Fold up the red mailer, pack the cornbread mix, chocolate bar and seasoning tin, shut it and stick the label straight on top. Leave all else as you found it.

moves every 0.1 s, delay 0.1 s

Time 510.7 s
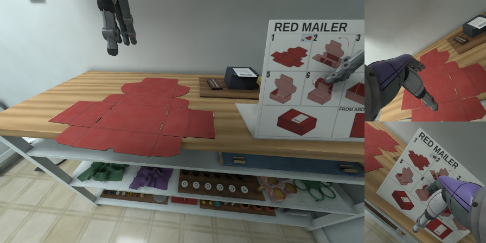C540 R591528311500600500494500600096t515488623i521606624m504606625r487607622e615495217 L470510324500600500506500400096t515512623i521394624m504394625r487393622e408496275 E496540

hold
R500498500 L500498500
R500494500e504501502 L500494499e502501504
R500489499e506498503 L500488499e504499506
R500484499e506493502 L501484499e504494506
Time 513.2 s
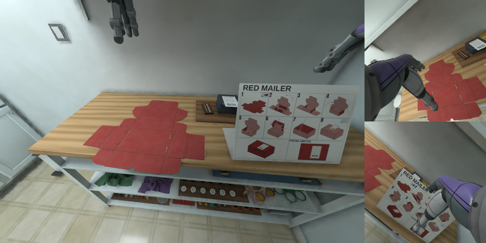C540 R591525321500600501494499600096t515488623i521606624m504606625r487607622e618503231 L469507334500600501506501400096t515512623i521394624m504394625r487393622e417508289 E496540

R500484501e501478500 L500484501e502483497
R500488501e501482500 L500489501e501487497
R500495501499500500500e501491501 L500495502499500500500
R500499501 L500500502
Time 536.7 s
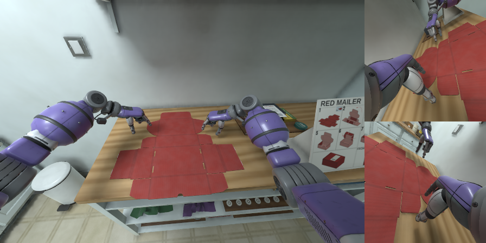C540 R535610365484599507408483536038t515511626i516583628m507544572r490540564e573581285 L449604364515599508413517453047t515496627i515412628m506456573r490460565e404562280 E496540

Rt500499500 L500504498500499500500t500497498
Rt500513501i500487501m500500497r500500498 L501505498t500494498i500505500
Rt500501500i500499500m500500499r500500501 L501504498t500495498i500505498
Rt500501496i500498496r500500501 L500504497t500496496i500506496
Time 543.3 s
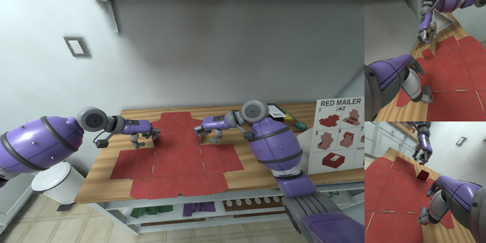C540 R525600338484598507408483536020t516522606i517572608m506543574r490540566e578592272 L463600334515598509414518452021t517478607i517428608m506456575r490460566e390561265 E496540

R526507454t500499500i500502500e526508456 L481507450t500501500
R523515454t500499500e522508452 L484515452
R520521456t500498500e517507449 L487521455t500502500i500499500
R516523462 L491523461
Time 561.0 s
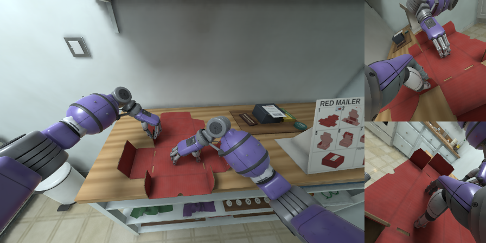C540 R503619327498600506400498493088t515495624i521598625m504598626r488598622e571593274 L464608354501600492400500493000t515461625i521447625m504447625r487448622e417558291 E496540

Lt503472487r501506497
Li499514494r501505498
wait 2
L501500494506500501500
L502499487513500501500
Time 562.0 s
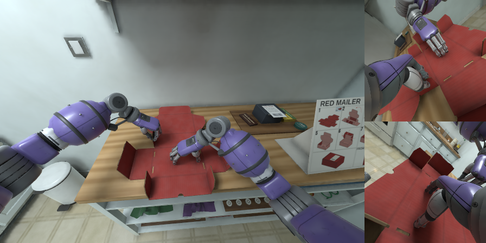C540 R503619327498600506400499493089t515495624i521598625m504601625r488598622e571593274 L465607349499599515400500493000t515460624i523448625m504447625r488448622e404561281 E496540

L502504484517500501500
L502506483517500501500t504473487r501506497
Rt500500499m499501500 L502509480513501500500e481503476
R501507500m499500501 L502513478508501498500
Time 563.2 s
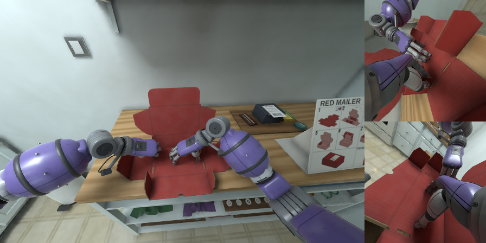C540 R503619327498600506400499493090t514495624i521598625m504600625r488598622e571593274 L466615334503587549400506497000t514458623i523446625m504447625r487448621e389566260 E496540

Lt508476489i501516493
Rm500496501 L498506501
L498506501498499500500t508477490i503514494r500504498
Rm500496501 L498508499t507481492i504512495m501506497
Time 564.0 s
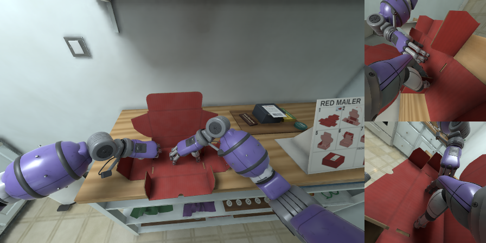C540 R503619326498600506400499493090t515494624i521598625m504600625r488598622e571593274 L466617333503587549400506496000t515459624i521446625m505447625r487448621e389566259 E496540

Rm499494501 Lt505486495i500509496m500504499
hold
Lt506487495
Rt501503501 Lm500504498
Rm499493501
R502506500t500505501i500497501m500495501r500499500 Lr500503498
R502501500t500507501i500496501m500498500r500498500
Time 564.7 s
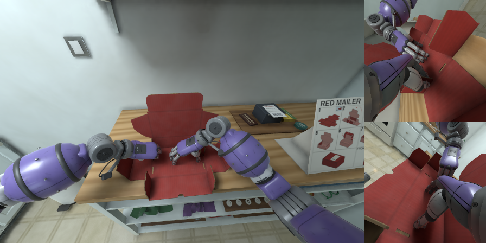C540 R503619326498600506400498493090t515494624i521598625m504600625r488598622e571593274 L466617332503587549400506495000t514459624i521446625m504447625r488447622e389567259 E496540

R502494500500500498500t500519502i500489501m500495500r500495500
R501487500t501533500i499482501m500490500
R500483500t503546493i499473499m500486500r500495500
R500483501t503539490i499476497m500485499r500496500e497497505
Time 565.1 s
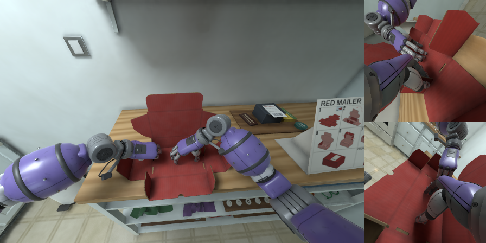C540 R504616326499600506400500493065t515511626i521587626m504595625r488594622e571592275 L466617332503587549400506495000t514460624i521447625m504447625r488447621e388567258 E496540

R500484501501500500500t499483500i501506499m500494500r500492500
R499485500t498466504i501517500m500502500r500496500
R500484500t498477505i501506501m500493501r500485500
R500484500500499500500t499492500i500501500m500497500r500494500
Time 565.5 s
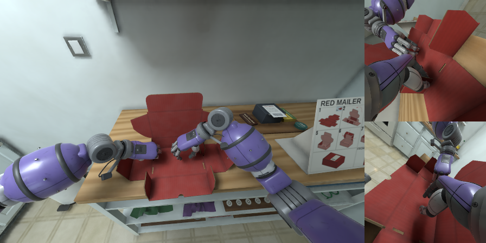C540 R504609326499600507400500493045t516522625i521580626m504584625r488587622e571591277 L466617332503587549400506495000t515460624i521447625m504447625r488447621e389567259 E496540

R500484500501499500500t500499499i500498500m500497500
R500485499i500503500r500502499
R501487499t500501500i500499500m500498500r500499499
R503488498m500498500r500498500
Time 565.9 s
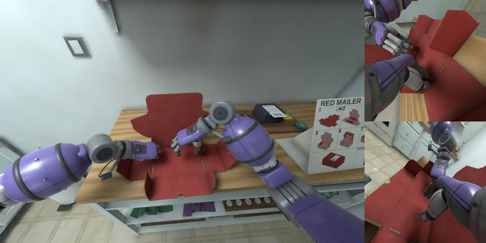C540 R504602326500600508400500492053t515513624i521580626m504581625r488581622e571589280 L466617332503587549400506495000t515460624i521447625m504447625r488447621e389567259 E496540

R506489495501499500500t500503500m500497500r500497500
R513490486505499500500t500503500i500498500r500496500 Lt507487496i499508497r500502499
R523492476509500501500t501514498i500492499m500496499r500495500
R533497467512500501500t500504500i500495500m500495500
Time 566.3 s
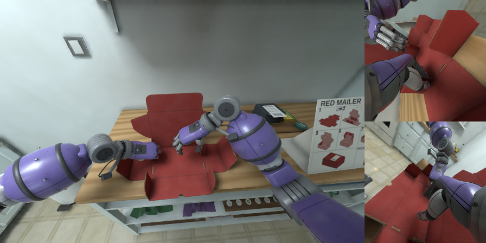C540 R507597323499599512400500491048t515516624i521579626m504578625r488578621e574588279 L466617332503587549400506495000t515460624i521446625m504447625r487447621e389567258 E496540

R538503462513500501500t500504500m500498500r500495500
R535508465513500502500t501514497i500491498m500494499e541505442
R530512470512500501500t499503500i500495500m500496500r500496500e535502439
R518520482512500501500t499502500i500496500m500495500r500496500e522502447
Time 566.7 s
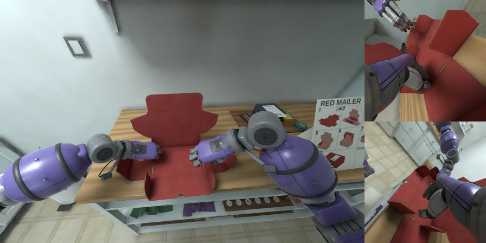C540 R521598309497595530400500492034t516524624i521572625m504574625r488572621e591591259 L466617332503587549400506495000t516460624i521446625m504447625r487447621e388567259 E496540

R505527494511500500500t499498502i500498501m500496501r500495500e509506459
R499524500509500500500i500497500m500496500r500495500e501507472
R498516501506499500500t500503500i500495500m500495500r500495500e499504482
R499511500504500500500t500504500i500496500m500495500r500496500
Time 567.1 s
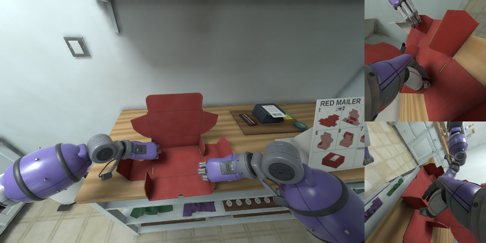C540 R525606305496589545400500492024t515528624i521566625m504568625r488567621e597592241 L466617332503587549400506495000t516460624i521447625m504447625r487447621e389567259 E496540

R499508499503500500500t501508498i500497499m500498499r500497500
R499505499t502518494i500491497m500496498 Lt504487495
R499502500501500501500t500501500i500499500m500499500
R499501501t500506498i500496499m500497499
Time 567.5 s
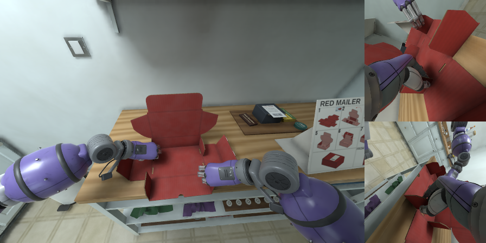C540 R525610305496587550400501491011t516536623i521561624m504563624r488563621e596593236 L466618332503587549400506495000t516460624i521447625m504447625r487447621e389567259 E496540

Rt501510496i499494498m500495499
Rt499494502i500503501m500500501
Rt499490503
Rt499487504i501506502
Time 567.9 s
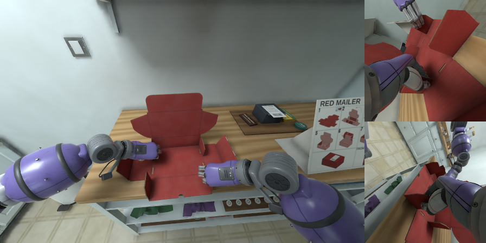C540 R525610305496586550400500492001t516542621i520557623m504559624r488563621e596593236 L466618332503587549400506495000t516460624i521447625m504447625r487447621e389567259 E496540

Rt500494501i500502501
Rt500499500
Rt500505500i500497500m500496500r500497500
Rt500506500i500494500m500495500r500495500
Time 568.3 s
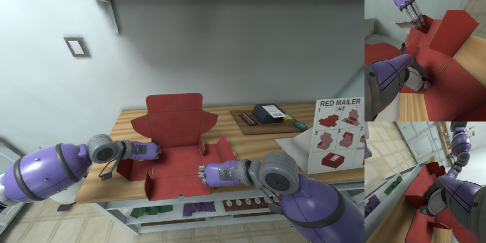C540 R525610305495586550400500492017t515530624i521563626m504562625r488563621e596593236 L466618332503587549400506495000t516460624i521447625m504447625r487447621e389567259 E496540

Rm500495500
Rt500505500i500494500m500495500r500495500
Rt500505500i500494500m500495500r500495500
Ri500494500m500494500r500495500
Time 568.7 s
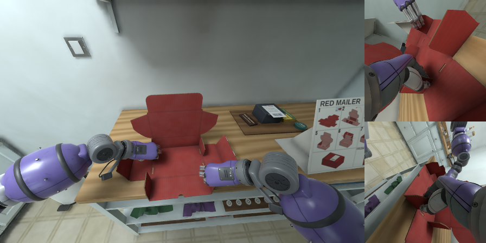C540 R525610305496586550400500492005t515536624i521557626m504556626r488558622e596593236 L466618332503587549400506495000t516460624i521447625m504447625r487447621e389567259 E496540

Rt500503500r500495500
Rt502517493i499490495m500495497r500494500
Rt504533483i498482491m501492495
Rt506543473i498477486m501489492r501494497
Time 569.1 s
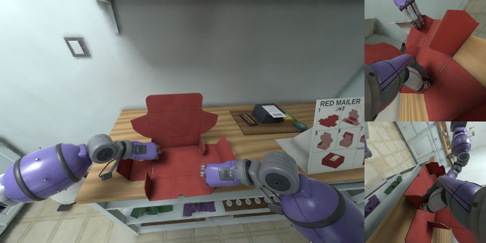C540 R525610305495586550400500492000t515538625i521552626m504552626r487552622e596593236 L466618332503587549400506495000t516460624i521447625m504447625r487447621e389567259 E496540

Rt506541474i498478487r501492496
R500500502499500499500t506541475i496477488m501488494 Lt503487496r501501500
R498498508493500499500i497476487
R497496514487500499500r502492496
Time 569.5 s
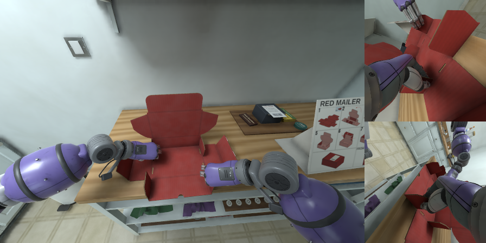C540 R525610306496587550400500491000t515540624i521552625m505552625r487551622e596593237 L466618332503587549400506495000t515460624i521447625m504447625r487447621e389567259 E496540

R497496517483501499500
R498497517481501498500
R498498516481501498500i497478488m497489493
R497499516481501499500
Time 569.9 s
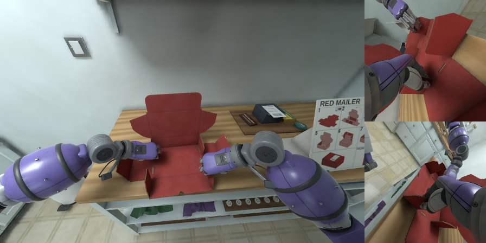C540 R524609310498596530400501491000t516539624i521551625m508551625r487551622e593593252 L466618332502587549400506495000t515460624i521447625m504447625r488447621e389567259 E496540

R497500516481501499500 L500507498498500500500
R498502516481501499500
R498504517481501498500
R497506518482501498500
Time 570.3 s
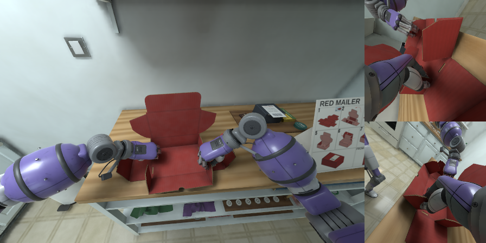C540 R524608315500600503400500490000t516539624i522550625m509551624r487551622e587590266 L466618332502587548400506494000t515460624i521447625m504447625r488447621e389567259 E496540

R497510519489501499500
R497515520
R498519519i497477487m496489494r502492496
R498521516
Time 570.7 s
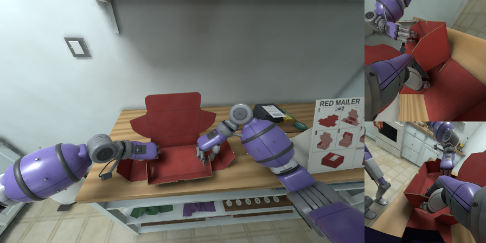C540 R523609322501599486400500490000t517540624i522551625m509552625r487552622e581587276 L466618332502587548400506494000t515460624i521446625m504447625r488447621e389567259 E496540

R499518509
hold
hold
R500508500r501494497 L500506499499500501500
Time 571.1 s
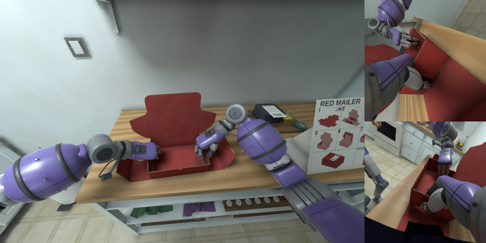C540 R523613326501599486400500491000t516539624i521550625m502551625r488551622e579587277 L466618332503588548400506494000t515460624i521446625m504447625r488447621e389567259 E496540

R500509501 L501507498504499502500t505476489i499514494m501506497r500502499
R499509503500499500500 L501508497509497503500t507463479i499522489m501510495r500504498
R499509504501498500500 L501508497512497503500t508460475i498524487m501511494
R499508505501498500500 L502508497512497503500i499525487m500512494
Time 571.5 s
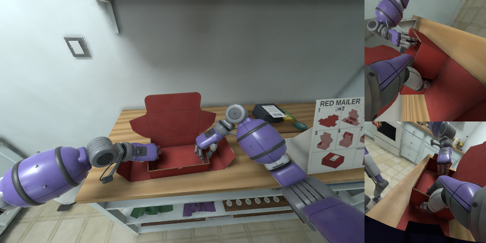C540 R523613327501599486400500490000t516540624i521551625m502551625r488551622e578587278 L466618332500584555400504493000t515459624i520446625m505447625r488448621e388568257 E496540

R499507505501498500500t505541475m503488493 L501508497512497503500r501505498
R499506505 L501508497511497503500
L501507498507498502500t508462476i499525486m502513492
R500505503
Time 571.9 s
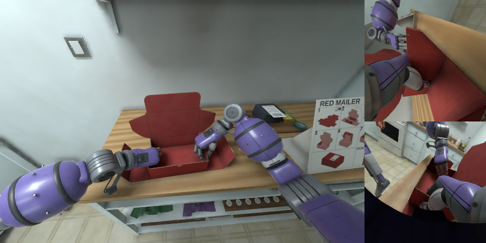C540 R522614328502599486401500487000t517540624i521551625m502551625r488551622e577586279 L466618332494573568401503489000t516458623i520446625m503447626r488448621e389573252 E496540

hold
L499508498502500501500m496510495
R500504501501500500500
hold
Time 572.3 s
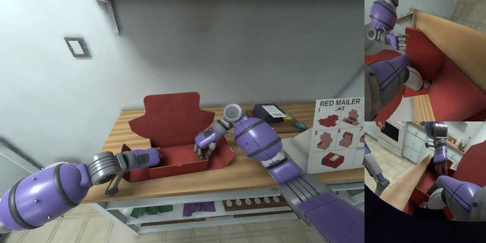C540 R522615328502599486401500487000t517540624i521551625m502551625r488550622e577586279 L467618332493572569401502488000t517459624i521447625m508448625r488449621e389574251 E496540

Lm500512493
Rt503539477i498478488r500496498 Lt506464479i499523489m500511494r500503499
R500502502t501532484i498482492m503491495r500498499 L499507499t505470484i499518491m500508495r500502499
R500500502t500522491i499488495m502493496 L499507499503500501500t504477490i499514494m498506497r500501500
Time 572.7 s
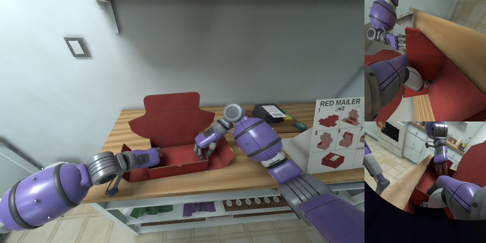C540 R522614328502599486401500487000t517540624i521551625m502551625r488550622e577586279 L467618332493572569401502488000t516458624i520447625m506448625r488449621e389574251 E496540

R499500501t500508498i499496499m501498499r500499500 L499507499504500501500t503481492i499512495m500505497
Rt500499500i499500500m499500500r501500500 L499506499t502484494i499511496m500504498r500501500
R500501501i499501500m499501500r500501500 Lt502486495i501509497
Rt500502499i500499499m500500499r501500500 L498506499504500501500t502487495m500503498
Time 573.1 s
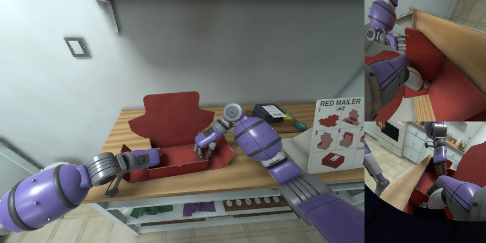C540 R522614328502599486401500487000t517538625i521552626m502551625r487551622e577586279 L467618331493571570401502488000t516459624i520446625m504447625r488448621e389574251 E496540

Rt500501499i500500499m500500499r500501500 Lt502488496i500508497
R500500500t500499499i500502499m499502499r500503500 L499506499t501488496
Rt499493499i500509499m499511500r500508500 L499506499503501500500t501489496
Rt498489499i500514499m500512500r499512500 L499506499504501500500i499507497m501502499
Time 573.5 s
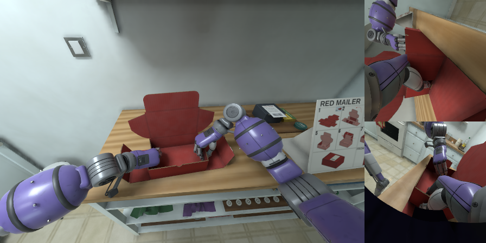C540 R522614328502599487401500487001t517537624i521553625m502552624r488552622e577586279 L466617331492571570401501488000t516460624i521446625m504448625r488449621e389574250 E496540

Rt498491500i500510500m502510501r500510500 Lt501489496
Rt499497501i500505501
Rr500503500 Li499506498
Rr500502500 Lt500490497
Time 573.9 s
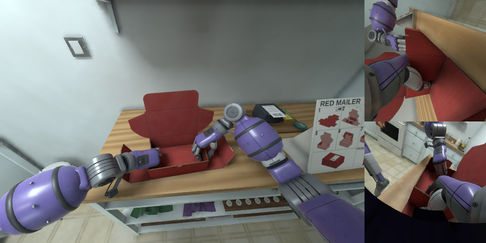C540 R522614328502599487401500487023t515527624i521565625m503564625r488563622e577586279 L467617331493570571401502488000t516461624i521447625m504447625r488449621e389574250 E496540

R500499500501500500500t500498500i500502500m501503500r500504500 Lm500501500
R500491499504499503500
R501482498508499506500
R502477497510499508500t500496500i500504500m500504500r500504500 L499507500
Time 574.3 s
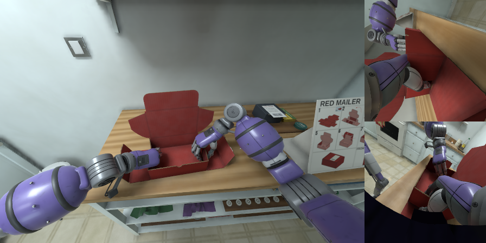C540 R522613328500599489401499487025t515527624i521566625m504567625r488567622e578586279 L467617331493570571401502488000t516461625i520446625m504447625r488449621e389574250 E496540

R502477497511499509500t500498500m500503500r500503500
R502478497510499508500t500495500i500506500m500505500r500505500e508505490
R503479498510499508500t500498500i500502500m500502500r500502500
R505482501508499509500t500494500i500505500m500506500r500506500
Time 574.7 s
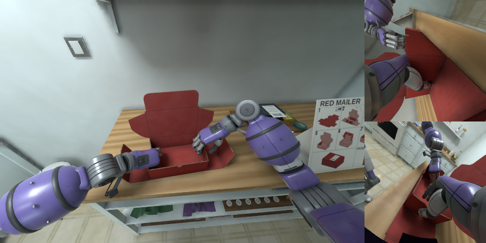C540 R523603328489599505402489484032t515524624i521571625m504571625r488571622e582587274 L467617331493570571401502488000t516461625i520446625m504447626r488449621e389574250 E496540

R508484504506498509500t500497500i500502500m500502500r500502500
R510488506503498509500t500493500i500506500m500506500r500507500
R512490508500498510500t500498500i500502500m500502500r500502500
R514493509498498510500t500493500i500507500m500507500r500507500
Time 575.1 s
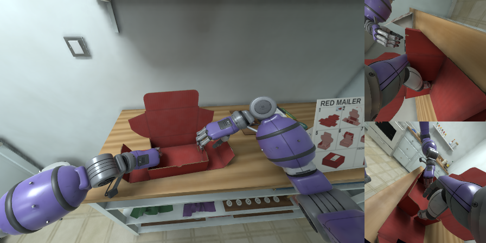C540 R525595329476596514404479481041t515519624i521575625m504575625r488576622e585588271 L467617331493570571401502488000t516461625i520446625m504447626r488449621e389574250 E496540

R515494510498499510500t500498500i500502500m500502500r500501500
R516494511498499510500t500493500i500507500m500507500r500507500
R516494511498498510500t500498500i500501500m500501500r500501500
R516495511498498510500t500493500i500507500m500507500r500507500
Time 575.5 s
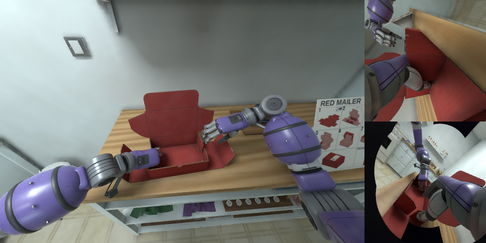C540 R531592333461591511409464479052t515514624i521580625m504580625r488581622e586587272 L467617331493570571401502488000t516461625i520446625m504447626r488449621e389574250 E496540

R516495511498498510500t500498500i500502500m500501500r500502500
R516495511499498509500t500493500i500507500m500507500r500507500
R515495511499498509500t500498500i500502500m500502500r500502500 Lt500489496m500502499r500501500
R514496510498499510500t500493500i500507500m500507500r500507500
